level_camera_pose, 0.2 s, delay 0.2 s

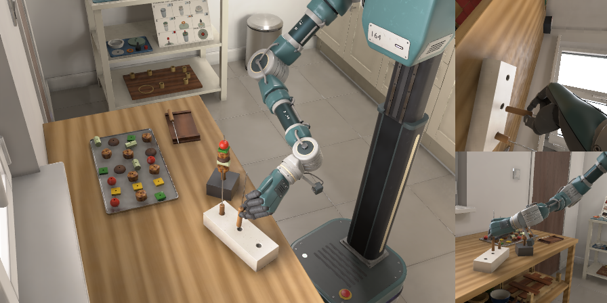R 61 940 912, -80 59 12, -15 -1 -99, 2, tips 15 35 124, 16 58 125, 7 45 63, -10 42 56, -22 42 50. Base. Camera 1820, 1 63 78, 100 -2 0
R515735478420559512485499401002t500500500i500500500m500500500r500500500l500500500 B500500500

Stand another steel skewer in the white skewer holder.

R516737478420559510485496401000t500508498i501492497r500499501
